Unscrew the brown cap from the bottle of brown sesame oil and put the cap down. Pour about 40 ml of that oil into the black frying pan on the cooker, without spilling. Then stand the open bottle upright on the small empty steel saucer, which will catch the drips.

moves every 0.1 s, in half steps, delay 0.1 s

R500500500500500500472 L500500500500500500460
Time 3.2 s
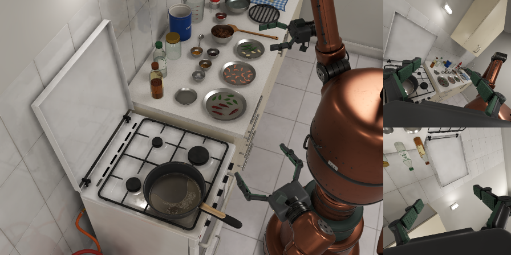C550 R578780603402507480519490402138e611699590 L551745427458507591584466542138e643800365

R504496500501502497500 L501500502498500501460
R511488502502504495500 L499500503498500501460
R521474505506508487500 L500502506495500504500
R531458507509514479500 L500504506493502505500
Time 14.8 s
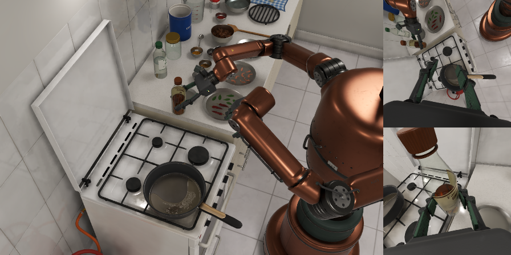C550 R489848574420556478474500596057e606827644 L539784490483590540538544419056e603767407

R572498402498474501500e504502500 L495524543474536506500
R572498402498474501500 L493524543476536505500
R572500402500474500500 L493526543475536503500
R572498404500474500500 L494526545477536502500
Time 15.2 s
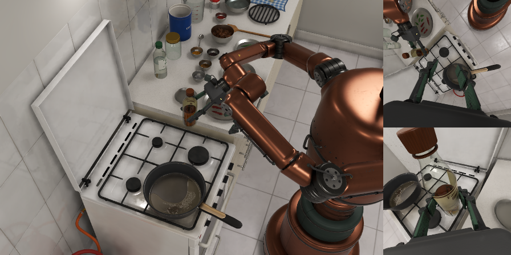C550 R502848557424556466459500591057e607827645 L537788498488595529518531407056e598763419

R574498403500474500500 L496524545477538502500
R574496403500474500500 L495524543477538500500
R574496403500474500500 L495524543477538500500
R572496404499472498500e473506485 L493524543478538498500
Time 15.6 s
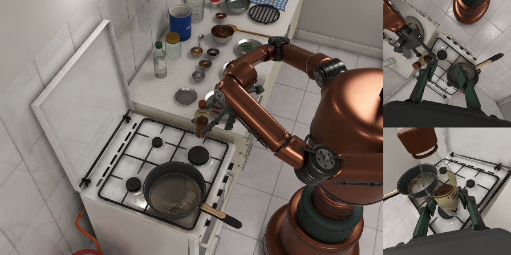C550 R514848541430556456446499584057e606829643 L536792506493598518495518402056e595760433

R572498404499474498500e467508481 L494524545480538497500
R569498407499474498500e465510477 L495524543480538497500
R564498415500478500500e465514475 L496522540482534498500
R551498433500482500500 L497518531484528498500
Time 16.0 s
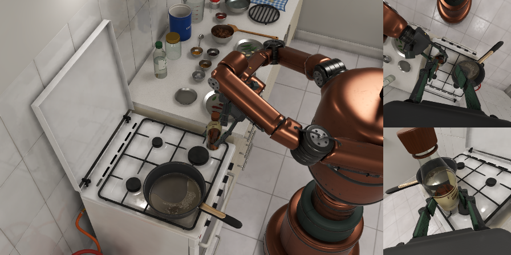C550 R527848524438556446434500575057e600831640 L535797514498600506473506404056e594758449

R537498452500486500500 L496512523489520498500
R522498472 L498506511
hold
hold
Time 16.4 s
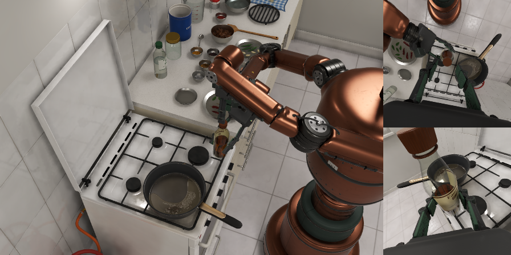C550 R533848517442556441429500570057e596833636 L534799518500600500462500407056e595758461

hold
hold
hold
hold
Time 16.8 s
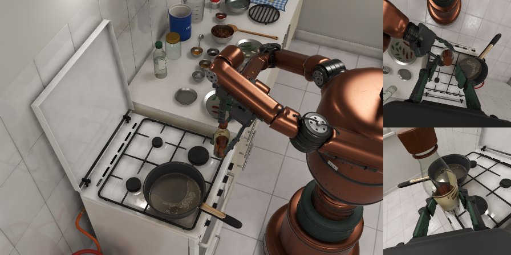C550 R533848516442556441428500570057e596833636 L534799517500600500462500407056e595758461

L500514500500502500500
L499528498
L499544498
L499550498500502500500
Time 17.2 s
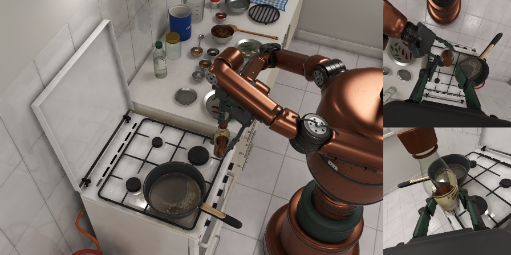C550 R533848516442556441428500570057e596833636 L534802517500600500461500408056e595759461

L502548499
L502542499
L502526499
hold
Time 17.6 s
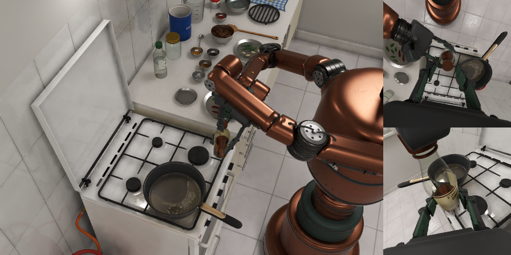C550 R533848516442556441428500570057e596833636 L534810517500600500461500408056e593763458

hold
hold
R502498499498500501492 L502498499500500500469
hold
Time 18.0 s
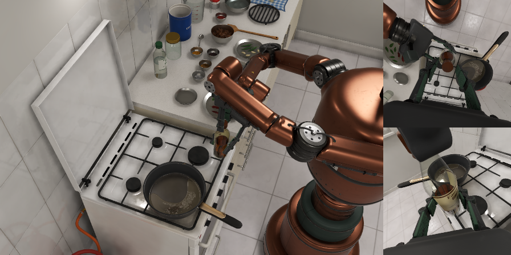C550 R533848516442556441428500570057e596833636 L534811517500600500461500408056e593764457

hold
hold
R502498499500500500504
hold
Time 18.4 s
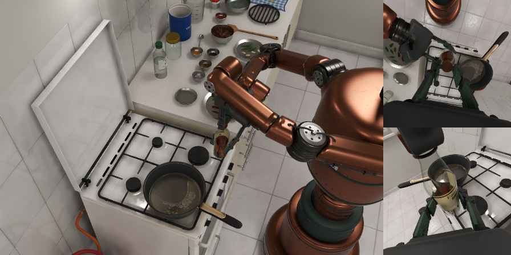C550 R533848516442556441429500570056e596833636 L534811517500600500461500408033e593764457

hold
hold
hold
L500500500501500502490
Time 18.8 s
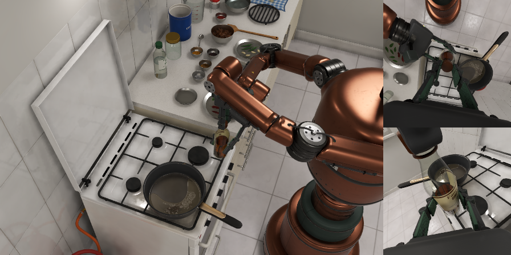C550 R533848516442556441429500570056e596834636 L534811517500600500461500408031e593764457

L500500500501498502500
L500500500500488500500
L501498497500474500500
L500498500501452502500
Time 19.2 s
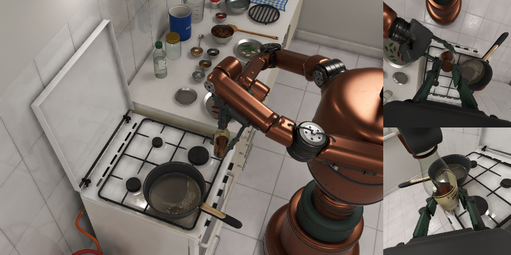C550 R533848516443556440428501569056e596833636 L534811517500600499463500407031e593764457

L500498500501428502500
L500498500501402502500
L499498498501384502500
L502498499501370502500
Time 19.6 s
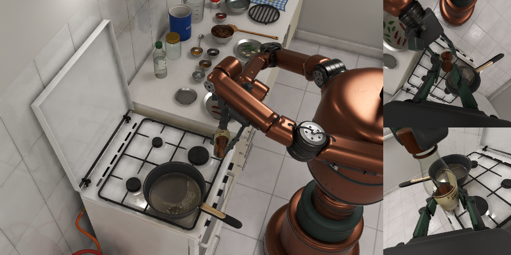C550 R533848516443556440428500569056e596833637 L534811517500600500505500400031e593764457

L502498499501364502500
L502498499500362500500
L500498500500362500500
L500498500500362500500
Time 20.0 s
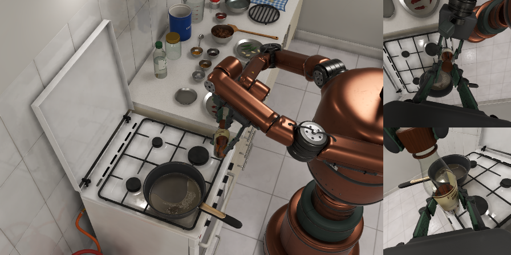C550 R533848516442556440429501570056e596834636 L534811517500600500576500435031e593764457

L502498499501362502500
L502498499501362502500
R502498499503500501500 L502498499501362502500
L501498497500362500500
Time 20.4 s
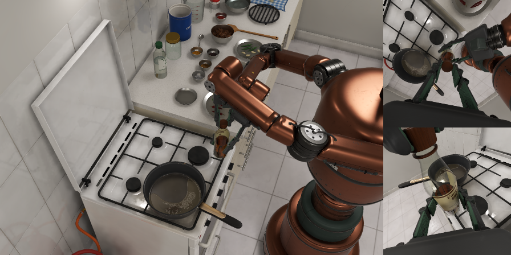C550 R533848516442556440428500570056e596833636 L534811517500600500599500512031e593763457

L500498500500360500500e501504502
L502498499500360500500
L502498499500360500500
L502498499500362500500
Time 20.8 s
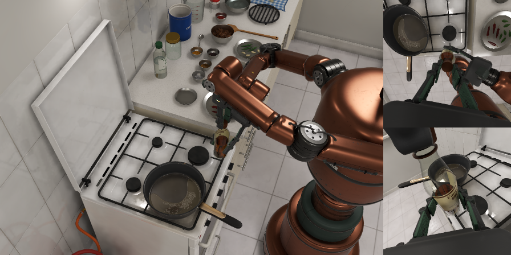C550 R533848516442556441428500570056e596833636 L534811517500600500557500582031e593763457

L502498499500362500500
L500498500500362500500
L502498499500362500500
L502498499500362500500
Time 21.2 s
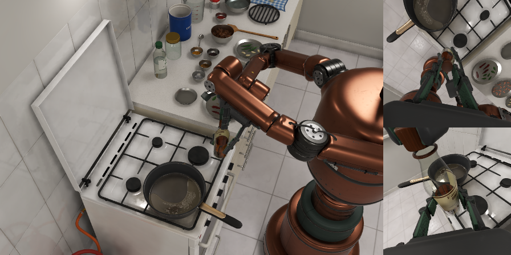C550 R533848516442556441428500570056e596833636 L534811517500600500478500598031e593763457

L502498499501362502500
L502498499501360502500
L502498499502360499500
L500498500502360499500
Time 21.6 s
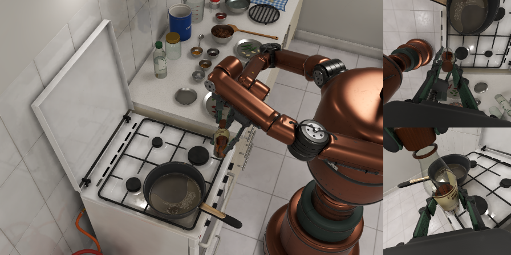C550 R533848516442556441428500570056e596833636 L534810517500600500413500549031e594762457

L500498500500364500500
L500498500500378500500
L502498499500394500500
L502498499501416502500
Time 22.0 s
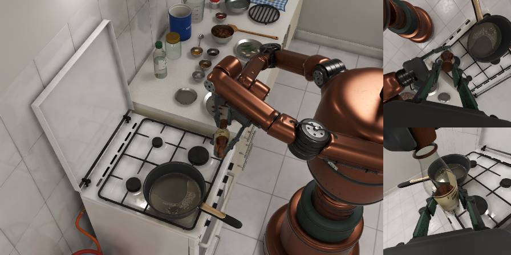C550 R533848516442556441428500570056e596833636 L534810517500600500404500473031e594761457

L502498499500436500500
L502496499500462500500
L502492499
L502486499
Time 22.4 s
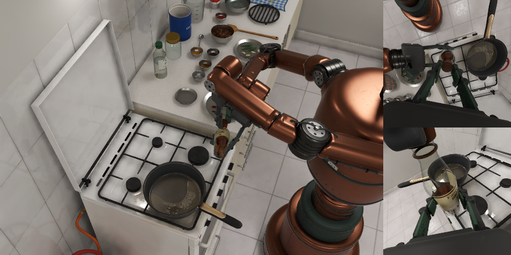C550 R533848516442556441428500570056e596833636 L534810517500600500419500441031e594761457

L502480499
L502484499
hold
hold
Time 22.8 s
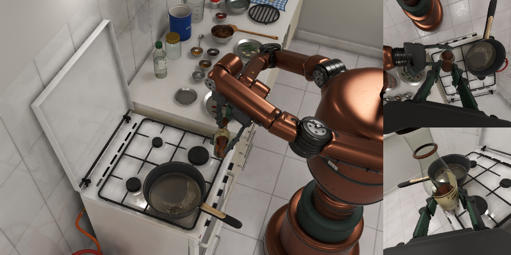C550 R533848516442556441428500570056e596833636 L534807517500600500420500440031e594759458

hold
hold
R502498499500500500510 L502484499
R498498501 L503472501
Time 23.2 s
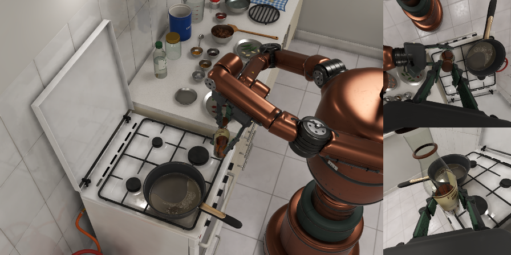C550 R533848516442556441428500570056e596833636 L534807517500600500420500440031e594759458

R492498512 L507466512500502500500
R480500527 L515472528500504500500
R464502550 L529474553500510500500
R448500571500500500490 L541476579500514500500
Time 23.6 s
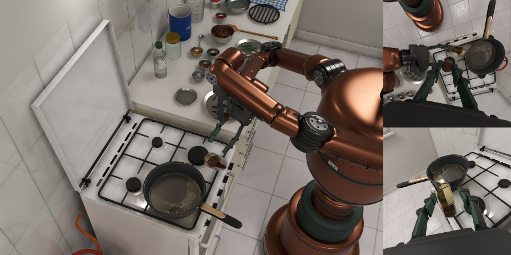C550 R531848519442556441428500570066e597832637 L535802520500600500419500441031e596757461

R437500588 L552494596500518500500
R431498595 L555514605500520500500
R427500599 L556532607501522502500
R424498598 L556542607501522502500
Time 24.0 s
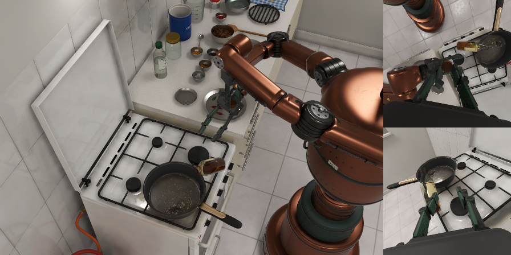C550 R520848534443556441428500570056e604824644 L544802537500600500413500451031e598756471

R427500599 L556552601500522500500
R428498598 L552564596500522500500
R431500595 L544582582502522499500e505548547
R435500587 L537598567502522499500e500558534
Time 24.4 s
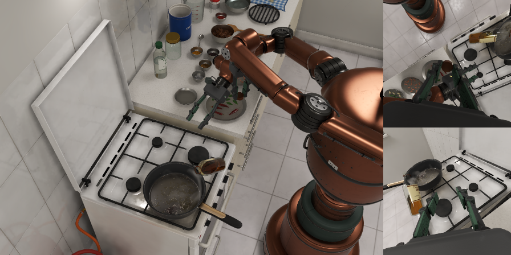C550 R507848551443556441428500569056e608820648 L553811555500600499407499463031e600759483

R447500568 L526612546502520499500e492568518
R461498549 L518618530500520500500e492564507
R480498527e499506498 L510624515500518500500e489568498
L504626505500516500500
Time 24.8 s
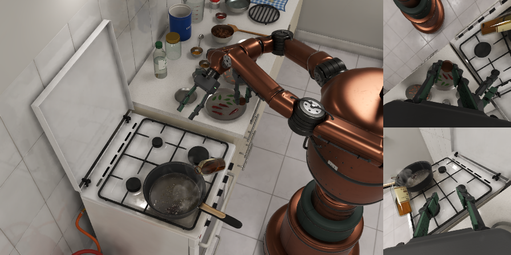C550 R498848563443556440428500569056e609823647 L557831563500600499403500475031e600770488

L500626500502514499500
R501500497 L501624497503514501500
L502614499501514502500
L501600497501512502500
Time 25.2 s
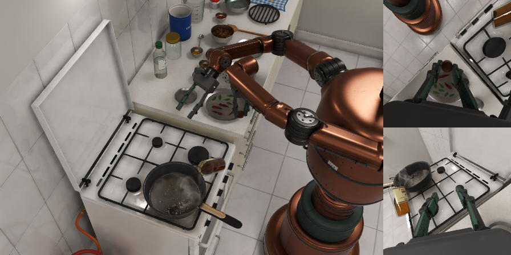C550 R497848563442556441428500570056e609823647 L557853563500600500401500483031e598782487

L502578499500508500500
L500558500
L499542498
L499532498
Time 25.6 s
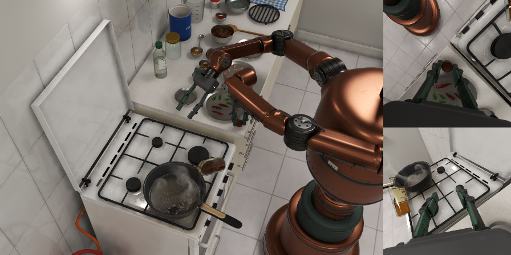C550 R497848563442556441428500570056e609823647 L557867563500600500401500488031e598791487

L502522499e501504504
hold
hold
hold
